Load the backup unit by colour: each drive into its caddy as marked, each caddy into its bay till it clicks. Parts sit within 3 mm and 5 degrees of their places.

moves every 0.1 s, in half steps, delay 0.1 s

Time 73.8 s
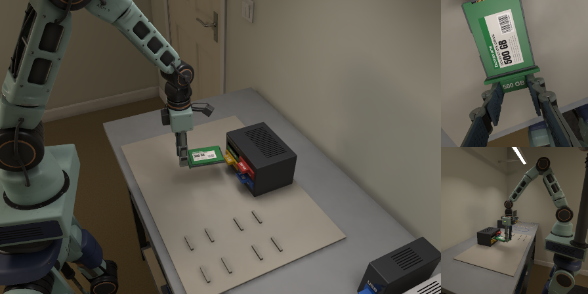C539 R476683468498600501536502407039e432547430

R534494487497476499500
R521498500
R509500503500498500500
R503500501
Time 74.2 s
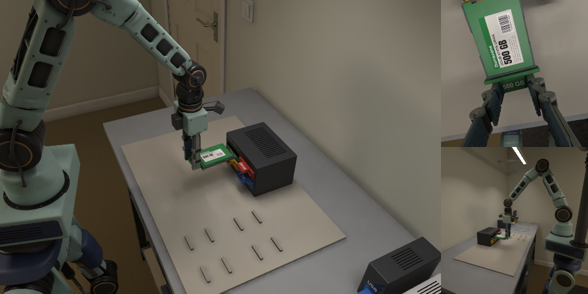C539 R482682466498600500550501413039e434548429

hold
hold
R505500503
R510500505
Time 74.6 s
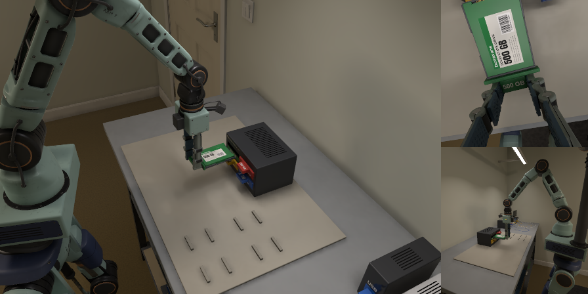C539 R483682466498600501550501413039e435549429

R511500507
R508500506
R506502500
R505502496
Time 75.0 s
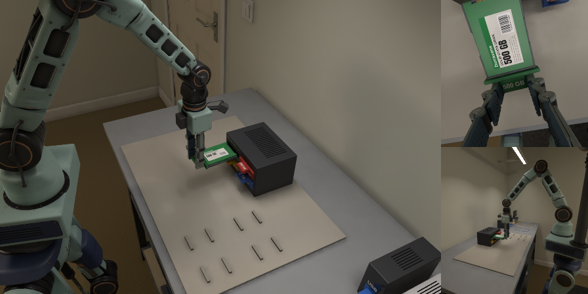C539 R485682467498600500550501413039e436550429

R506502500
R508500504499502498500
R507500508499504498500
R510498512499506498500
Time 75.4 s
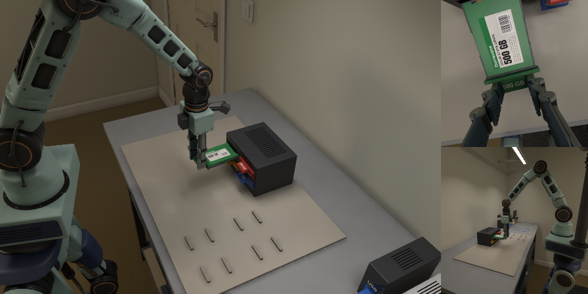C539 R486682467499600500550501413039e437550430

R506500506500504500500
hold
R500498500
hold
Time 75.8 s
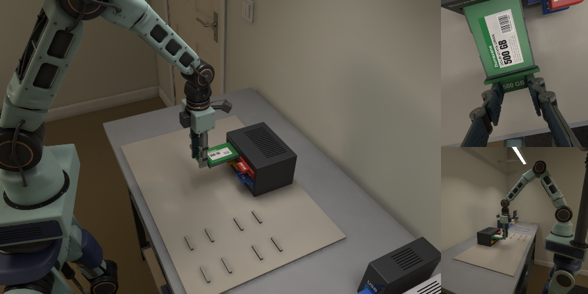C539 R487682469499600500548501412039e438551431

hold
hold
R514500510499504498500
R528500523499506498500
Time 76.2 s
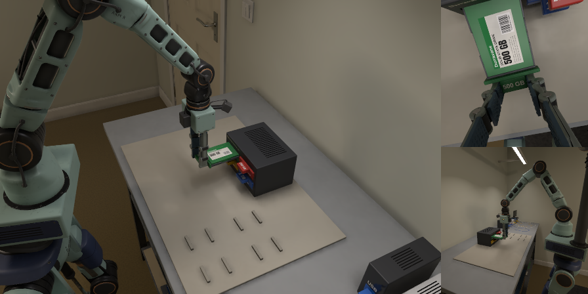C539 R487682469499600500548501412039e438551431

R543500529
R555500529
R560500529
R558500530
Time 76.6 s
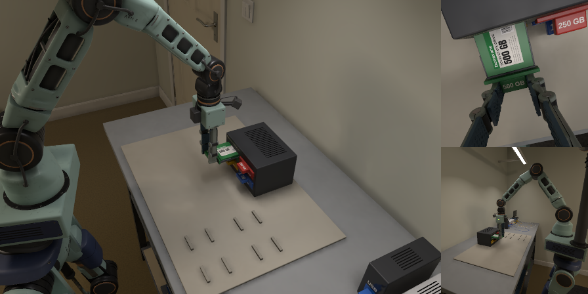C539 R497682475499600500545500411039e445557435

R548498525
R537498518
R528500514
R523500512
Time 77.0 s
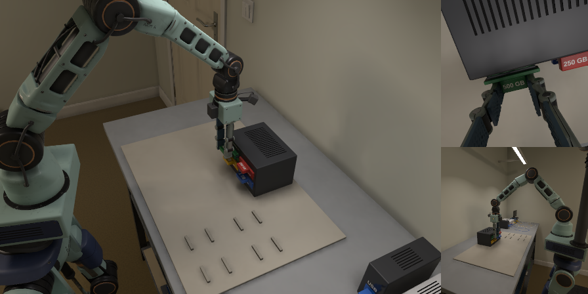C539 R507682480499600500545500411039e450562438

R515500508
R515498508
R515500508
hold
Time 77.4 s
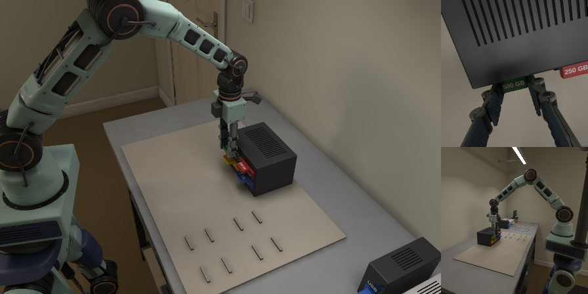C539 R508682480498600499545500411039e451563438

hold
R506498505
R498498501501500497512
R496498499
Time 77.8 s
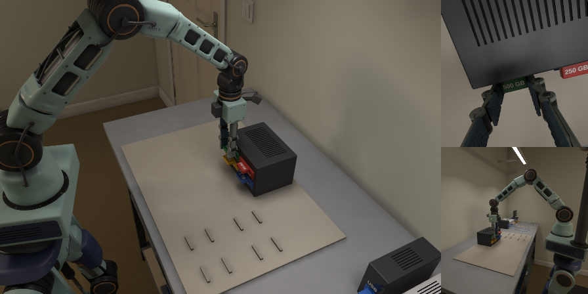C539 R508682481498600499545500411039e451562438

hold
R499500498
hold
hold
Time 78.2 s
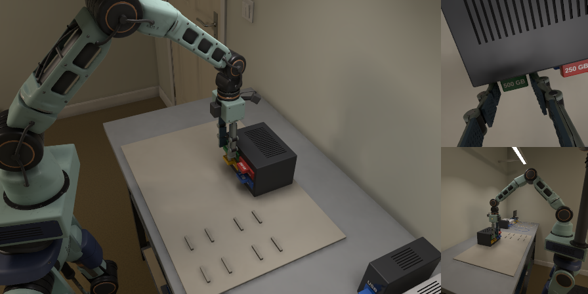C539 R508682481499600499545500411051e450562438

hold
R480494490500500500504
R458484480500500500539
R438466469
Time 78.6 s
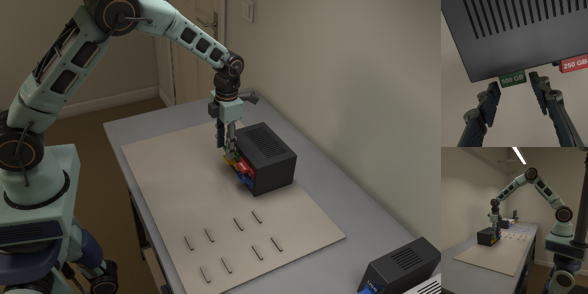C539 R504681478500600500545500411058e447559436

R428450464
R428438466
R433434468
R445442473
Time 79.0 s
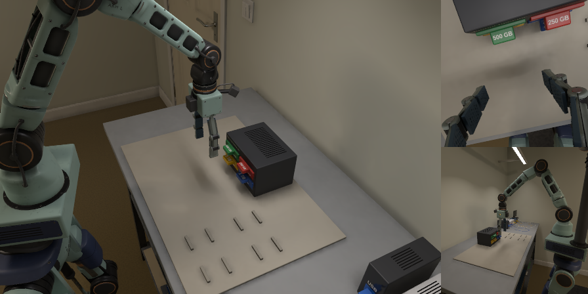C539 R489668471500600500545500411090e430546429

R460458481
R481478491
R495492497
hold
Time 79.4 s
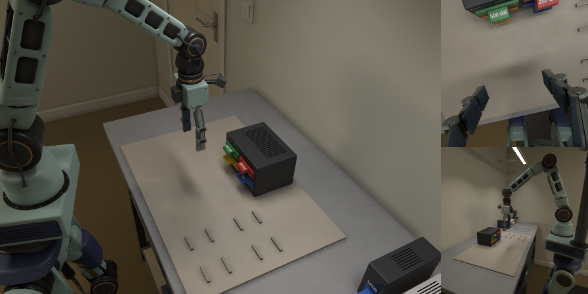C539 R483662468500600500545500411090e423543427

hold
hold
hold
hold
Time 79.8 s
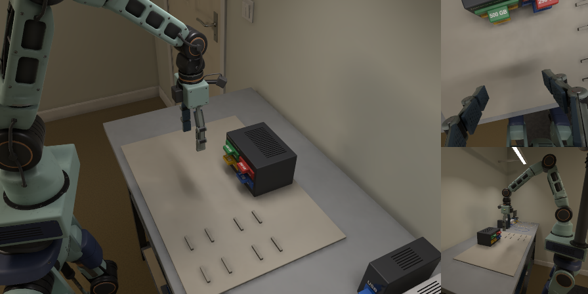C539 R483662468499600500545500411090e424543427

hold
hold
hold
hold
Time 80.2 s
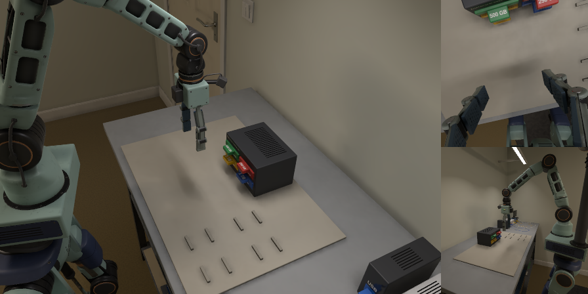C539 R483662468499600500545500411090e424543427

done
